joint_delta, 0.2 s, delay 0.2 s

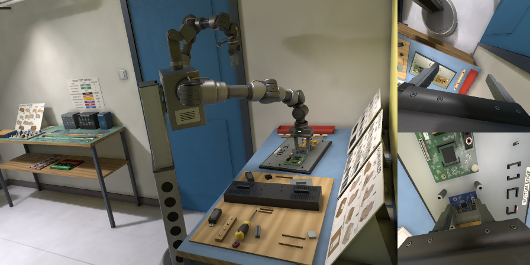R joints 83 -3 -122 39 -63 19 93, 647 -115 44, 1 1 -100, -71 71 0, 52. L joints 156 32 -129 109 -77 51 128, 430 289 510, 0 0 -100, 44 90 0, 110. Torso joints 813. Base. Camera -96 -1688 738, 11 95 -30, 98 -16 -15

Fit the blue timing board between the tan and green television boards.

R500501501502500498500515 L500500500499500500500500 B500500500
